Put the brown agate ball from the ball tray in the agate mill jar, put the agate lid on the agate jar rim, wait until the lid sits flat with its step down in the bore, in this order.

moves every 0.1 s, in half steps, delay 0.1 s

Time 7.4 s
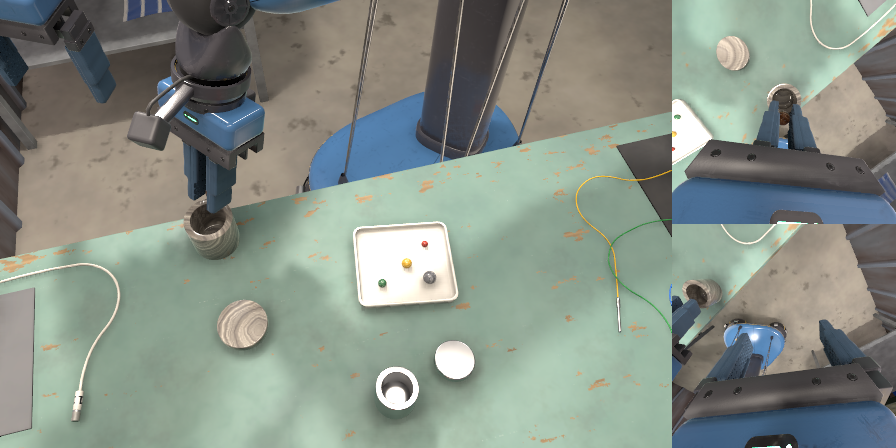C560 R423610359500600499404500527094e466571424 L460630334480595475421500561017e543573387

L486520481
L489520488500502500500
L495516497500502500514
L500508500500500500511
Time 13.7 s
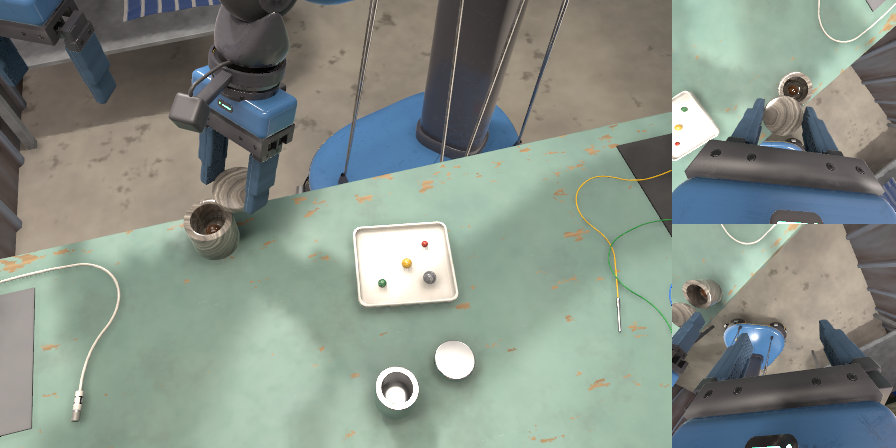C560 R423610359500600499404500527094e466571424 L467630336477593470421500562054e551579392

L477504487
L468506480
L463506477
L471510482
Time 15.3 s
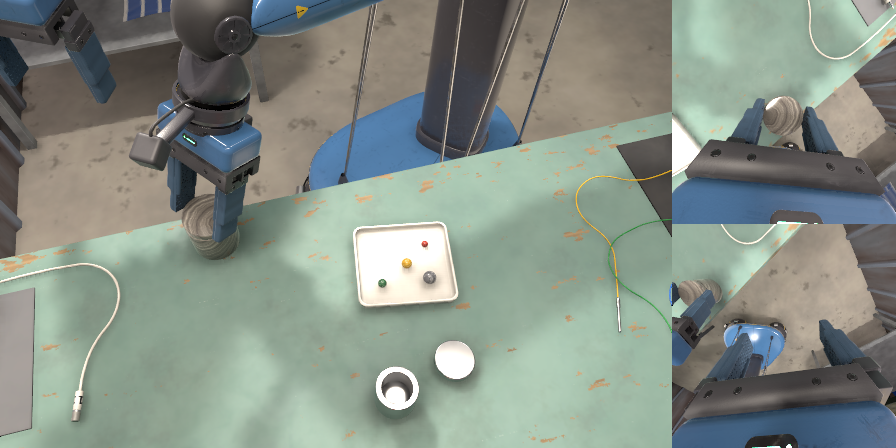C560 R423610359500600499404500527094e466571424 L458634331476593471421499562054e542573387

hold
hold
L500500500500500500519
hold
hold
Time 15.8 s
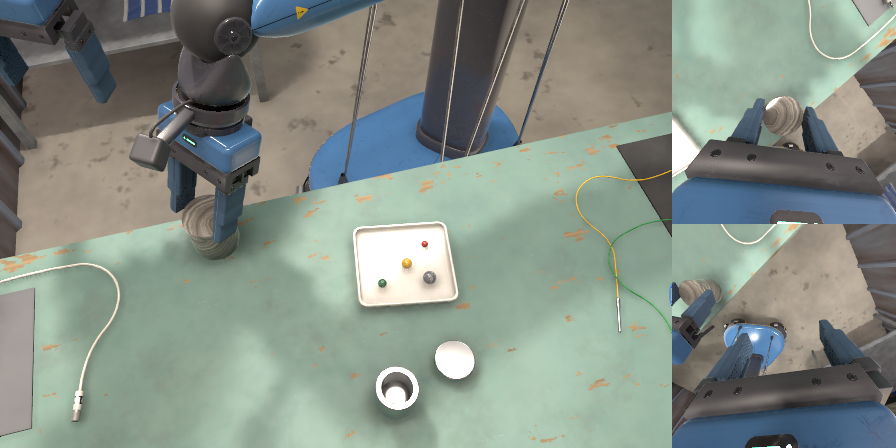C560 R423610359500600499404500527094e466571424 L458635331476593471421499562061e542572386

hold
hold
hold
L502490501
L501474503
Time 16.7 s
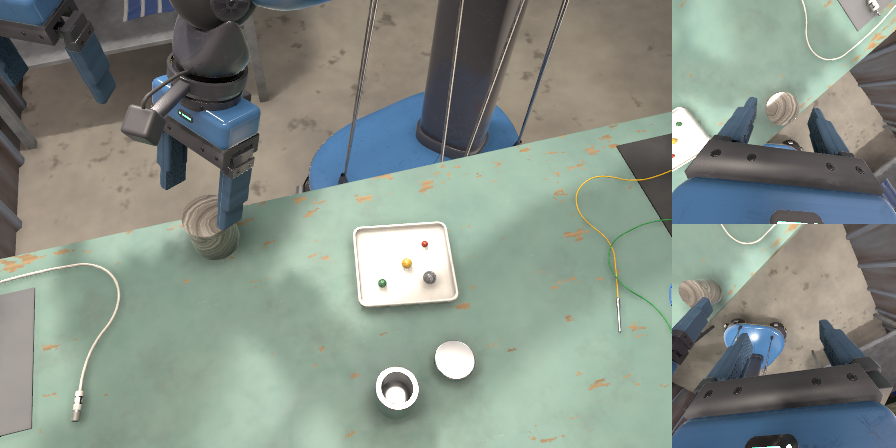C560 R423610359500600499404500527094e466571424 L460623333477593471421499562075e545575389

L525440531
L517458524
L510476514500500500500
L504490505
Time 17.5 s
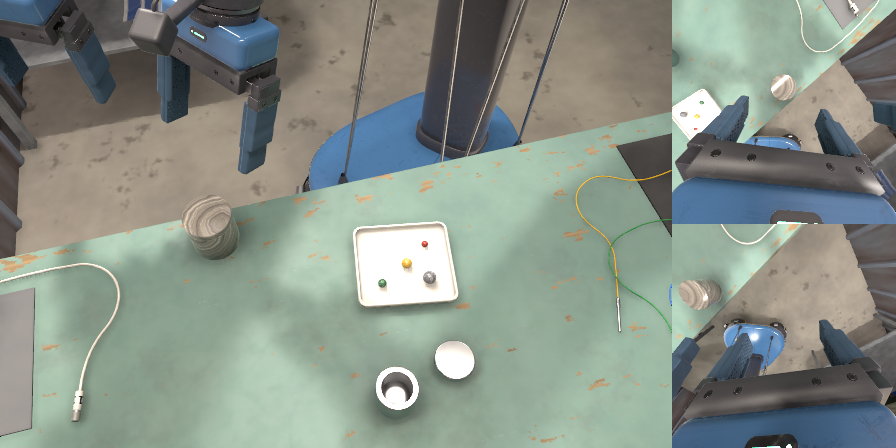C560 R423610359500600499404500527094e466571424 L465611339476593471421499562094e548577392

hold
hold
hold
hold
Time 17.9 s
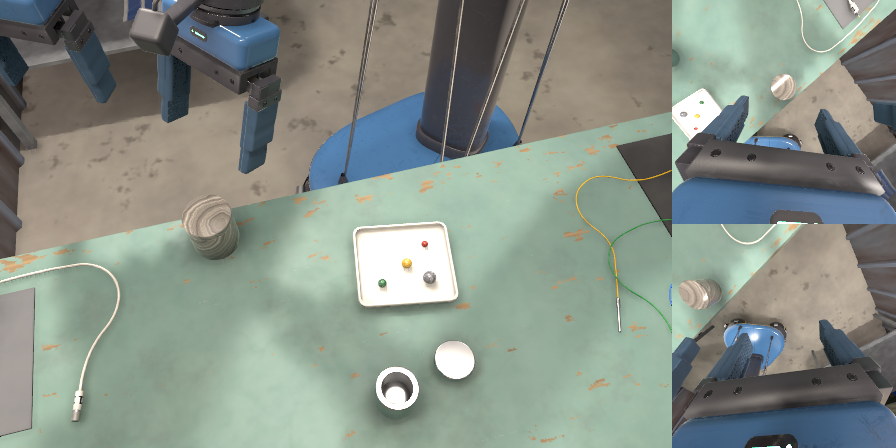C560 R423610359500600499404500527094e466571424 L465611340477593471421499562094e548577392

hold
hold
hold
hold
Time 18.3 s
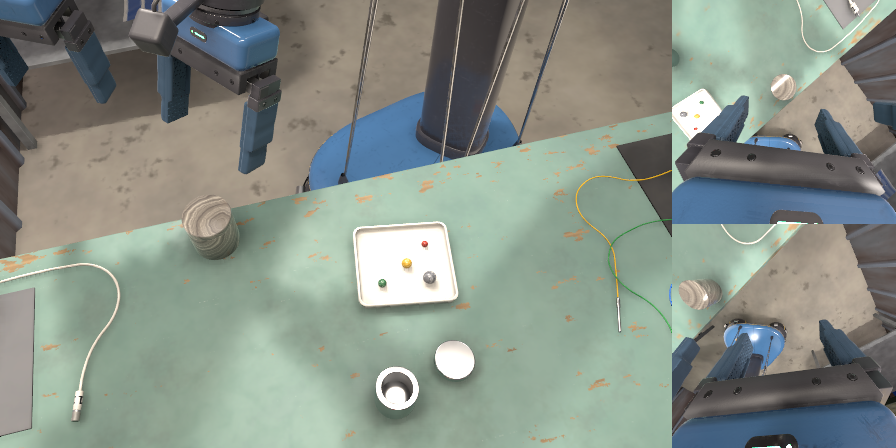C560 R423610359500600499404500527094e466571424 L465611340477593471421499562094e548577392

hold
hold
hold
hold
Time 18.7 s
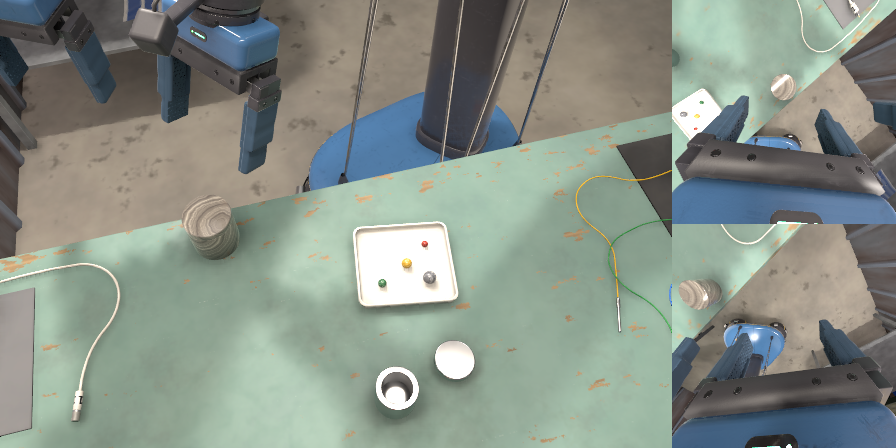C560 R423610359500600499404500527094e466571424 L465611340477593471421499562094e548577392

hold
hold
hold
hold
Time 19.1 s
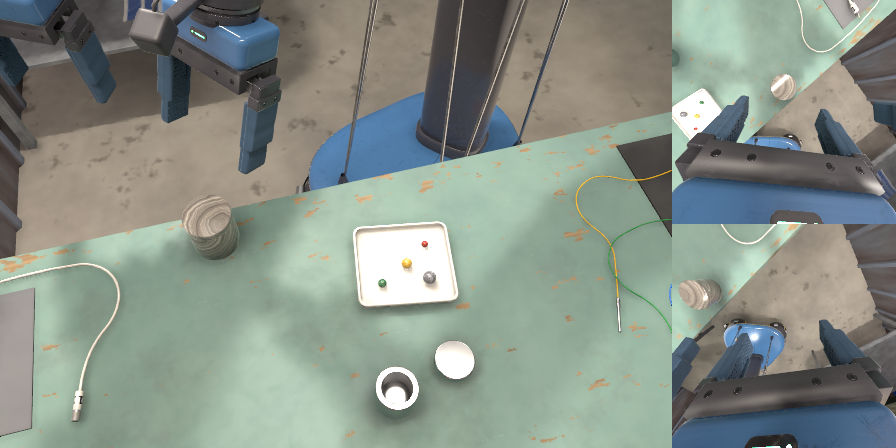C560 R423610359500600499404500527094e466571424 L465611340477593471421499562094e548577392

hold
hold
hold
hold
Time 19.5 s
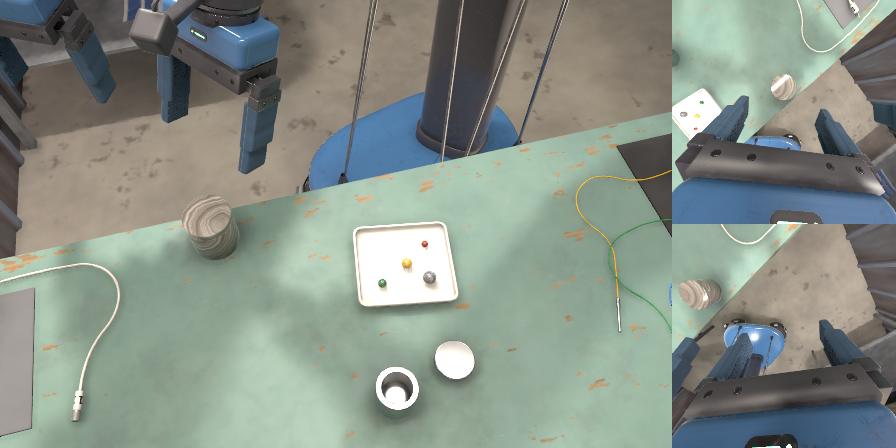C560 R423610359500600499404500527094e466571424 L465611340477593471421499562094e548577392

done
